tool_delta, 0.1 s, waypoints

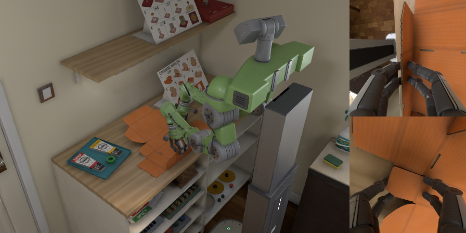R 33 1331 1782, -14 99 5, -29 0 -96, 73, tips 18 -47 147, 18 41 146, -18 41 146, -18 -40 147. L 33 1306 1490, 27 94 -23, -70 35 63, 0, tips 19 4 145, 18 -9 146, -18 -8 145, -18 5 145. Base. Camera 1357, 0 58 81, 100 0 0

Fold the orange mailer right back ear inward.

R504519489526501511491t500509500i500500500m500501500r500500500 L502500506501501501501t500478486i500535476m500535477r500472483 B500500500
